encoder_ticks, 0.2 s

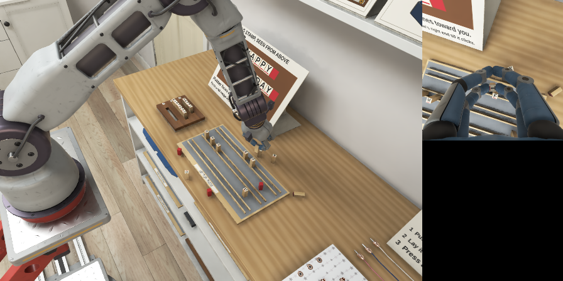R joints 8 50 108 99 12 -33, 828 -38 99, 41 14 -90, 32 -95 0, 0, tips 18 -5 146, 18 6 146, -18 11 147, -18 -13 147. Torso joints 540. Base. Camera 294 -554 834, 38 59 -72, 85 -53 1
2140,2622,3277,3169,2179,1672,0,18,-5,146,18,6,146,-18,11,147,-18,-13,147,540,0,0,2048

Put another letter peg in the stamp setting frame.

2094,2603,3311,3161,2203,1623,1,18,6,140,18,-11,136,-18,-10,136,-18,9,137,540,0,0,2048
